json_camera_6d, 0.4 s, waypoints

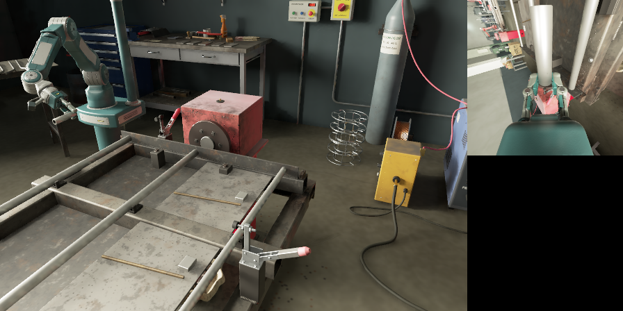R -600 -159 1267, 80 60 -9, -43 67 60, 20. Base. Camera 1460, -2 -89 -46
{"arm": {"position": [-0.600, -0.159, 1.267], "rotation": [-0.422, 0.440, -0.793, -0.433, 0.670, 0.603], "gripper": 0.020}, "base": [0.000, 0.000, 0.000]}

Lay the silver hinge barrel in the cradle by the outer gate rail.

{"arm": {"position": [-0.601, -0.159, 1.266], "rotation": [-0.423, 0.438, -0.793, -0.437, 0.668, 0.602], "gripper": 0.000}, "base": [0.043, 0.000, -0.002]}
